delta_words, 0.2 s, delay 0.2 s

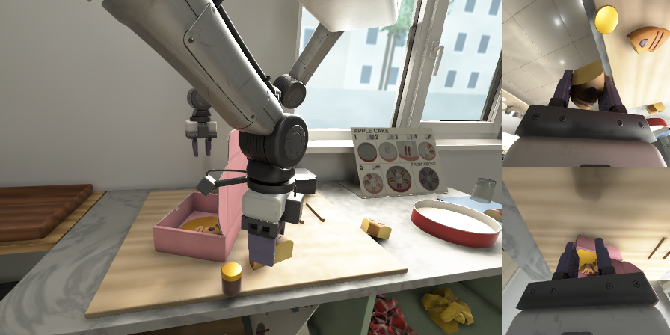R -162 185 766, 0 100 0, 93 0 37, 30. L 33 228 318, 0 100 0, 37 0 93, 43. Base. Camera 378, 1 29 96, 100 -3 0

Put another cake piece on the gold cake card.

R right 0 L left 108 up 9 away 16 cw 3 close 3 B500500500
